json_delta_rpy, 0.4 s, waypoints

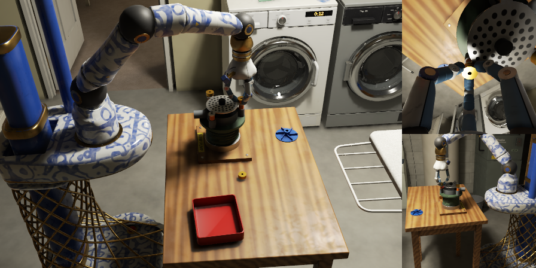R 542 27 990, 1 0 -100, -34 94 -1, 19, tips 0 -16 146, 16 9 147, -16 9 146. Base. Camera 410 -1197 1784, -1 80 -61, 100 -3 -4

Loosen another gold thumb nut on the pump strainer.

{"arm": {"position": {"x": 0.3, "y": -1.3, "z": 1.9}, "rotation": {"roll": -0.4, "pitch": 0.2, "yaw": 50.3}, "grip": 0.03, "thumb": {"thumb_x": 0.0, "thumb_y": 18.1, "thumb_z": -9.8}, "index": {"index_x": -24.0, "index_y": -15.0, "index_z": -17.0}, "middle": {"middle_x": 22.6, "middle_y": -12.5, "middle_z": -14.2}}, "base": {"forward": 0.0, "left": -0.1, "turn_left": 0.0}}
